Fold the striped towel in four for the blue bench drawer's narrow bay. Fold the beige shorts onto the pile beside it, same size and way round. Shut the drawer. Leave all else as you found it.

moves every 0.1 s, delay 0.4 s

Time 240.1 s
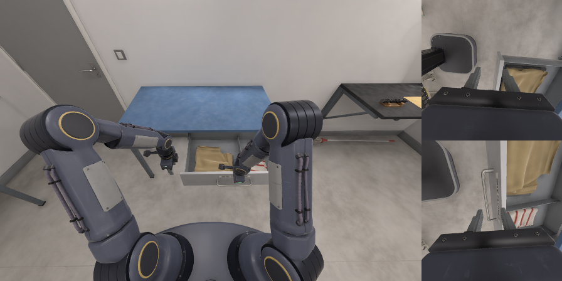C548 R538681346500597525499475597040e545550308 L452668350500600500499500600050e428551303

hold
Re495501499
R500501499501500501500
R501507498505500501500
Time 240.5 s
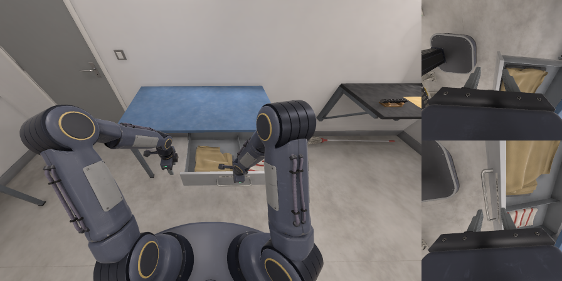C548 R538681346500597525499475597040e542550308 L452668350500600500499500600050e428551303

R502513497509500500500e477512507
R502516496511500500500
R502517497512500500500
R503518497512500500500
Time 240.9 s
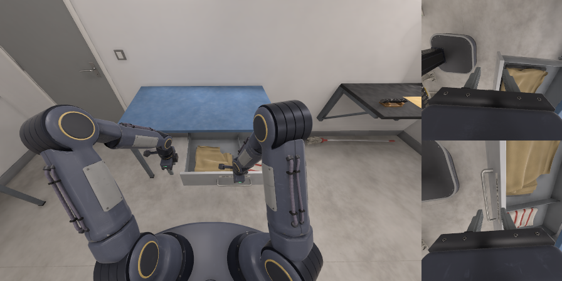C548 R538682346499597526499474597040e539551308 L452668349500600500499500600050e428551303

R502520497511500500500
R503523497510500500500
R504526497511500500500
R504527496511500500500
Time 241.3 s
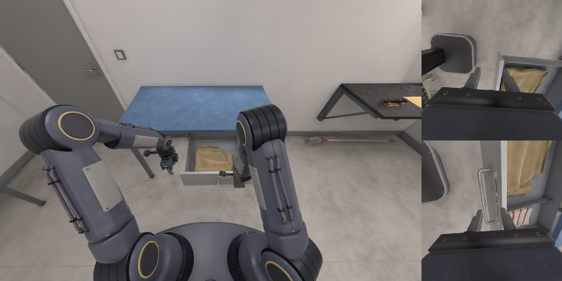C548 R539690345500590543499457590040e527559313 L452668350500600500499500600050e428551303

R504527497511500501500
R504526498511500501500
R504524499511500500500
R503521500511500500500
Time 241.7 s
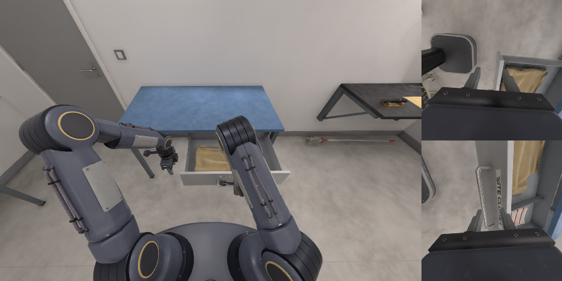C548 R540699344500584554499446584040e517577321 L452668350500600500499500600050e428551303

R503519500510500500500
R502515501507500500500
R502513502
R501512505501500500500
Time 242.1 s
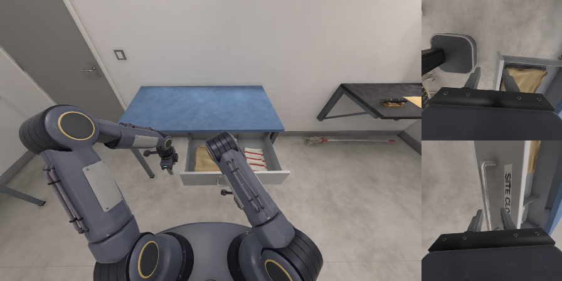C548 R542710344500575567499433575040e511599326 L452668349500600500499500600050e428551303

R501511508501500500500
R501510510501500500500
R500509512501500500500
R499507513501500500500
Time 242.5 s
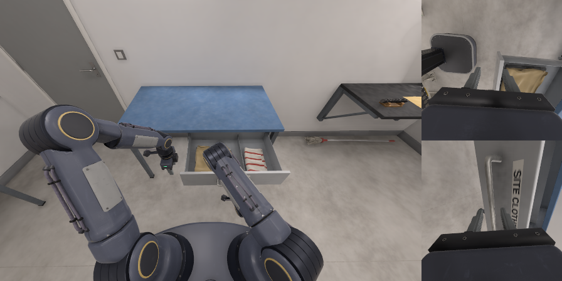C548 R542716345500569573499427569040e511609327 L452668349500600500499500600050e428551303

R499505513502500500500
R500502508
hold
hold
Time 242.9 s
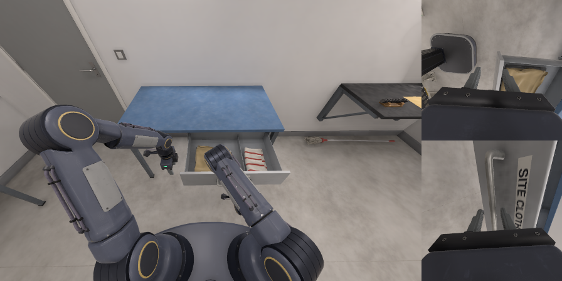C548 R542720350500568574499426568040e512612327 L452668349500600500499500600050e428551303

hold
R500499499500500500495
hold
hold
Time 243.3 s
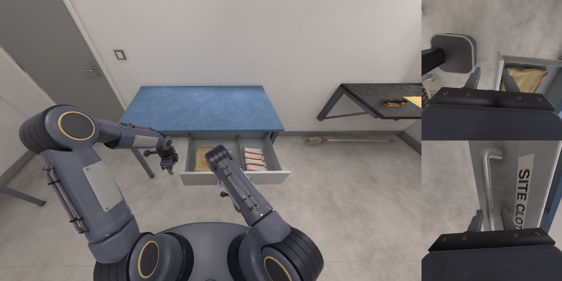C548 R542721353500567575499425567040e512613327 L452668349500600500499500600050e428551303

R501500499500500501495
hold
R501499500500500500495
R500499500
R500499499500500500495
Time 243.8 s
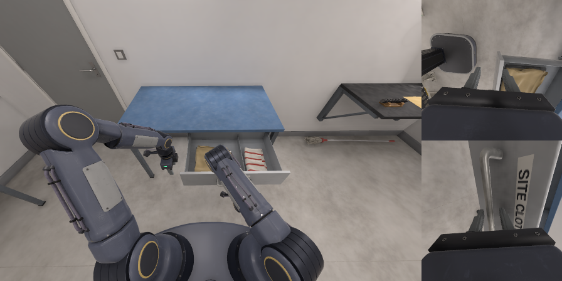C548 R542721353499567574500426567030e512613328 L452668349500600500499500600050e428551303

R500500499
R500500499500500500495
hold
R500498500501500500495
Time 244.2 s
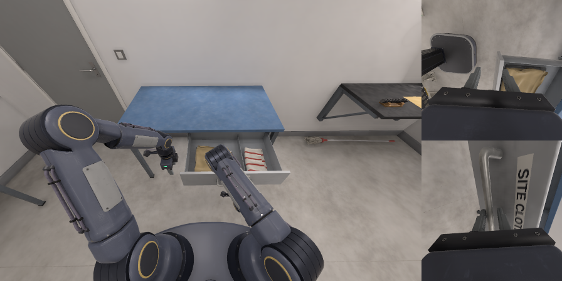C548 R542721353500567574500426567020e512612328 L452668349500600500499500600050e428551303

hold
hold
R500498502
R500498505500500500496
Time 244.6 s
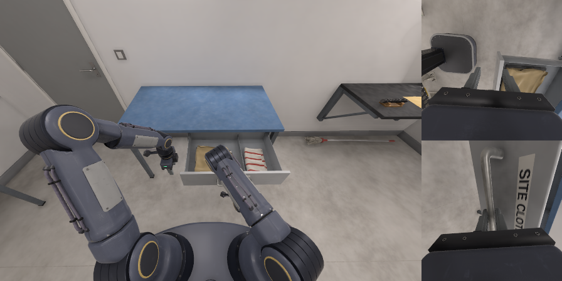C548 R542722352500567574499426567014e512613327 L452668349500600500499500600050e428551303

R500498509501500500505
R500498512
R500498513
R500498514
R500498516
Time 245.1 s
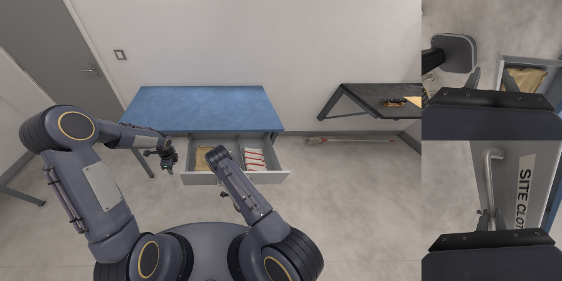C548 R542722353500567574499426567014e512612328 L452668350500600500499500600050e428551303

R500498518502500501500
R500498520
R500498521502500500500
R500498521502500500500
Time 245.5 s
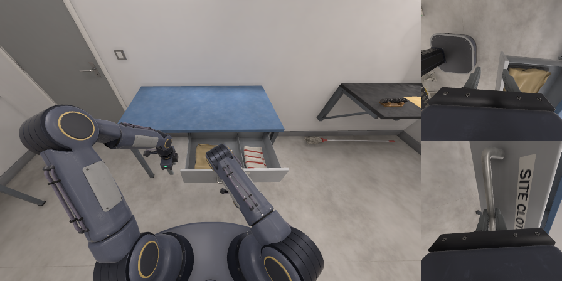C548 R542722359500567574499426567014e513611328 L452668350500600500499500600050e428551303

R500498522
R500498524502500500500
R500498524
R500498525502500500500
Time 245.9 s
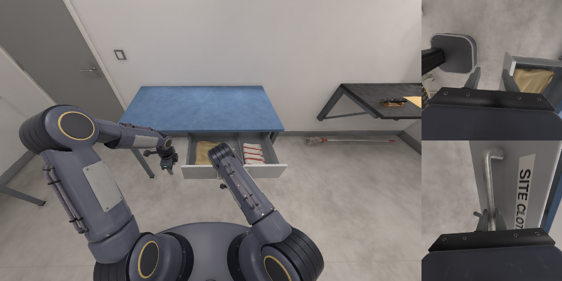C548 R542722367499566575499425566014e515610329 L452668350500600500499500600050e428551303

R500497526
R500497527502500500500
R500497527
R500497526502500500500
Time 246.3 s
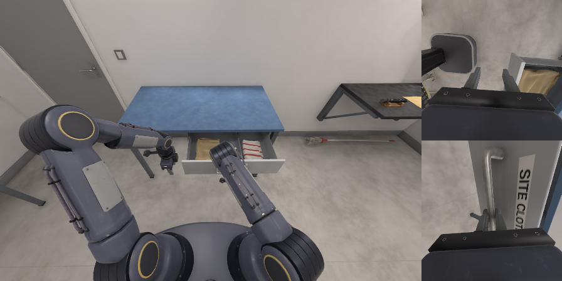C548 R542722377499565576499424565014e517610330 L452668350500600500499500600050e428551303

R500497527503500500500
R500497528
R500497528
R500497527502500500500
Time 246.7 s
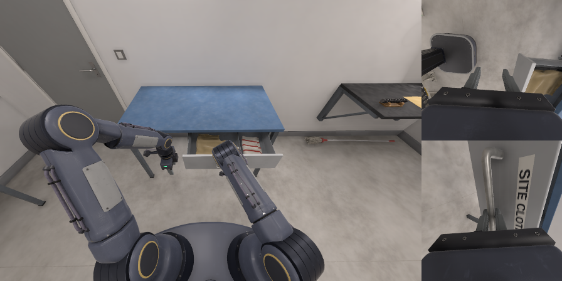C548 R542722388499564577499423564014e520610331 L452668349500600500499500600050e428551303

R500497526
R500497526502500501500
R500497527502500501500
R500497526502500500500
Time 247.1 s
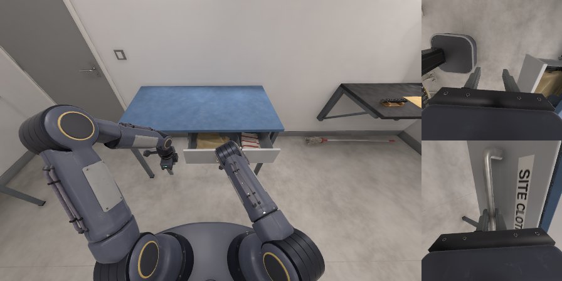C548 R542722401499562578499422562014e523613333 L452668349500600500499500600050e428551303

R500497526502500500500
R500497524502500500500
R500497524502500500500
R500497523502500500500
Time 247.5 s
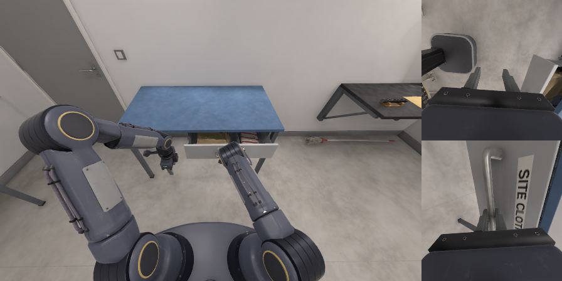C548 R541721412499561579499421561014e526616334 L452668349500600500499500600050e428551303

R500497523502500500500
R500497521502500500500
R500497520502500501500
R500497519502500501500
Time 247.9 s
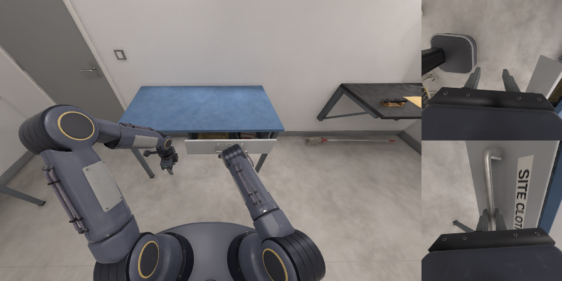C548 R541721423499559580499420559014e530622335 L452668349500600500499500600050e428550303

R500497518
R500497516502500500500
R500497515
R501497514
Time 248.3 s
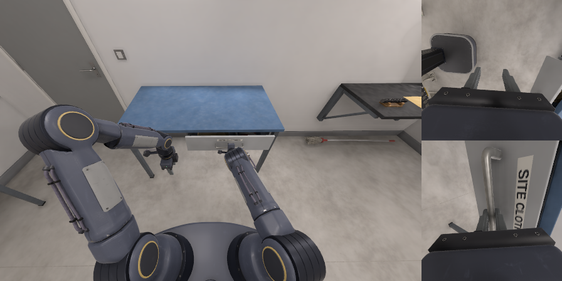C548 R541721434499558581499419558014e534628335 L452668349500600500499500600050e428550302

R501497512
R501497509502500500500
R501497507
R500497505
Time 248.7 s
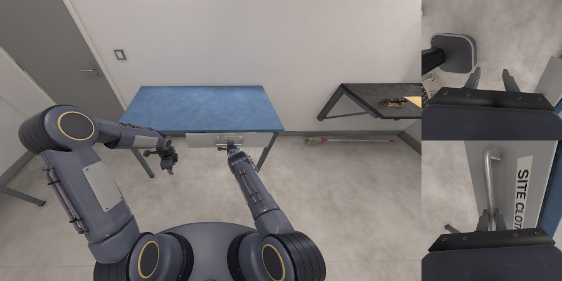C548 R541721440500557582499418557014e538635334 L452668349500600500499500600050e428550302

hold
hold
hold
R501497500
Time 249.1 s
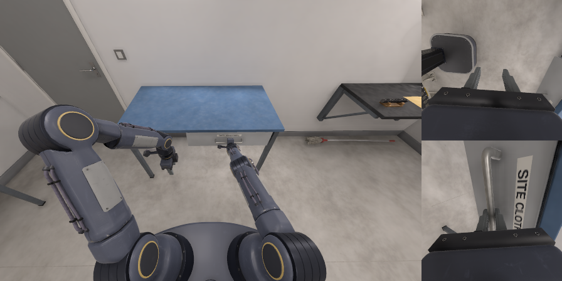C548 R541721444500556583499417556014e540641333 L452668349500600500499500600050e428550302

R500498501
R500498502
R500498503
hold
hold
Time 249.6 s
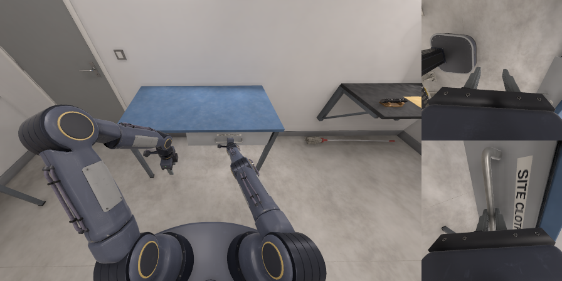C548 R541721445500556583499417556014e540642333 L452668349500600500499500600050e428550303

R501497501501500501514
R501497500501500501526
hold
hold
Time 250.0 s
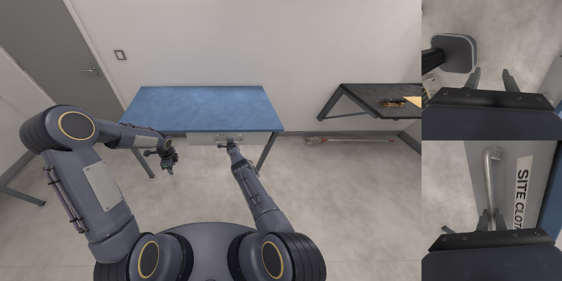C548 R541721445500556583499417556014e541643333 L452668350500600500499500600050e428551303

R501502496
hold
hold
hold
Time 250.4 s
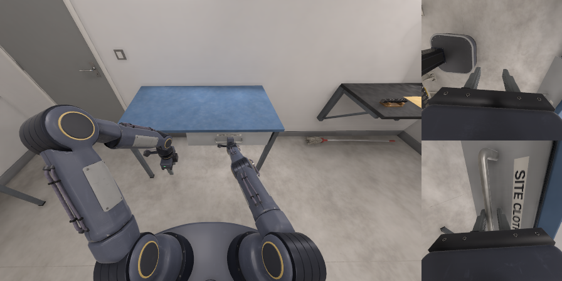C548 R541721445499556583500417556038e541642333 L452668349500600500499500600050e428551302

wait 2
R502495495
R501492489 L500499499500500500505
R499489485
R499490484 L500499499500500500510
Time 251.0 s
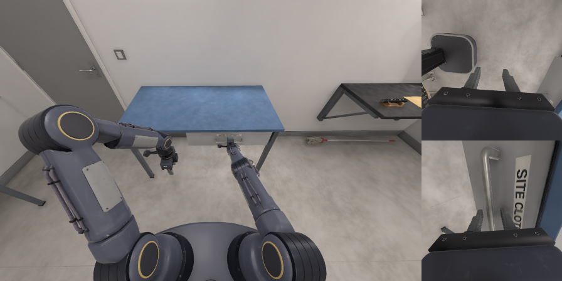C548 R541721445499556583500417556040e541642333 L452668349500600500499500600050e428550302

R500489485
R500489484e496475503 L501499499500500500511
R501488483e495476502
R501488481499500500508e495475501 L501499499500500500505
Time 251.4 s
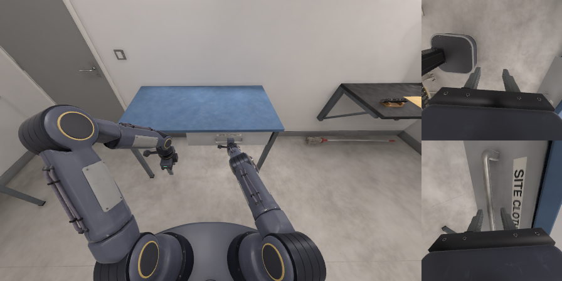C548 R541718441499556583500417556040e536630335 L452668349500600500499500600050e428550302

R501488480495499499500
R502488479491500500516 L500500499501500500505
R502488478490500500500
R502488477489500500523 L500499499500500500505
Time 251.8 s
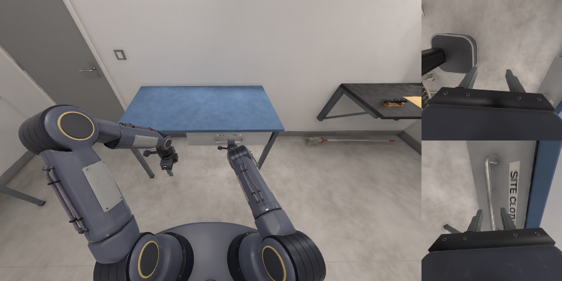C548 R541714434499556583500417556040e533619336 L452668349500600500499500600070e428551303

R502487476489500500500
R502486475489500500508 L501499499500500500505
R502485473489500500500
R502485472489500500508 L501499499500500500505
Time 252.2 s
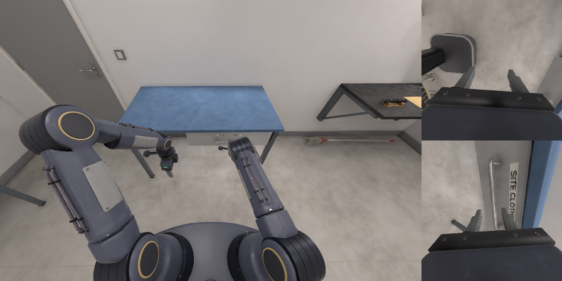C548 R542709425499565576499424565058e535605336 L452668349501600500499500600080e428551303

R503485471488500500500 L500499499
R503483471488500500508 L500499499500500500505
R504483470489500500500
R503482469489500500507 L500499499500500500505
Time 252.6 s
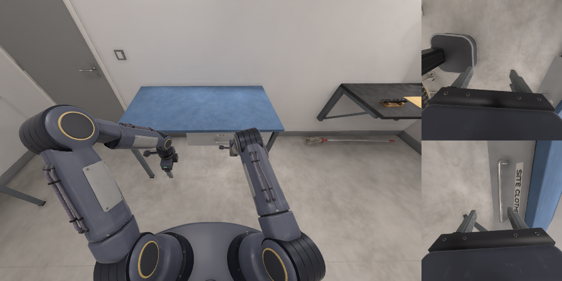C548 R542704415499576565499435576078e539591334 L452668349501600500499500600090e428551303

R504482468489500500500
R504481466489500500508 L501500499500500500505
R505480465488500500500 L501500499
R504479465488500500508 L500499499501500500505
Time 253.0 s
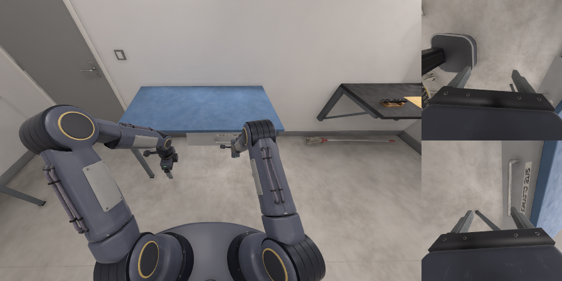C548 R543697403499585552499448585093e545579330 L452668349501600500499500600100e427551303

R505479464489500499500 L500499499
R504480465490500500500
R503487477493500500500
hold
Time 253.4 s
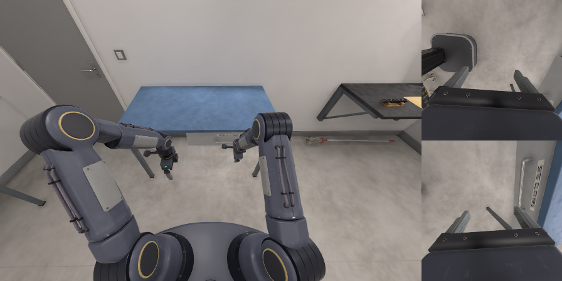C548 R545689389499593537499463593109e551567324 L452668349501600500499500600110e427551303

hold
hold
hold
hold
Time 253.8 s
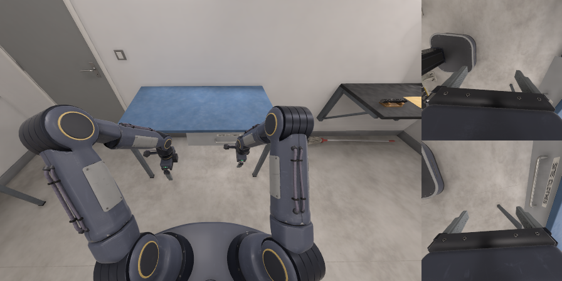C548 R546683377500597526499474597110e554560319 L452668349501600501499499600110e427551303

hold
R501499500
hold
hold
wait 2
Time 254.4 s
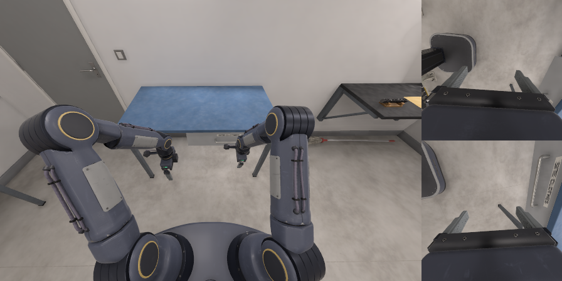C548 R546683378500597526499474597110e554561319 L452668349501600501499500600110e427551303

hold
hold
hold
hold
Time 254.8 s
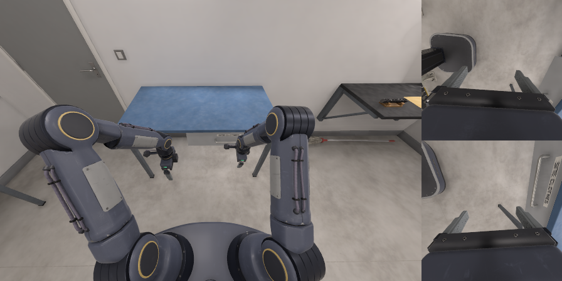C548 R546683378500597526499474597110e554561319 L452668349501600501499500600110e427551303

hold
hold
hold
hold
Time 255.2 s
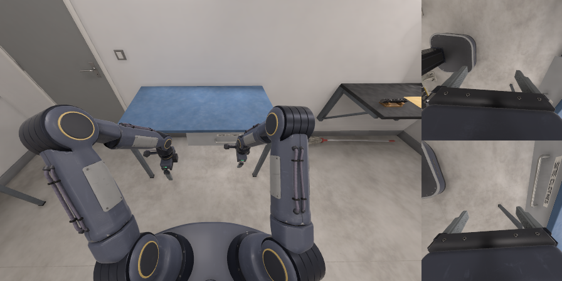C548 R546683378500597526499474597110e554561319 L452668349501600501499500600110e427551303

done
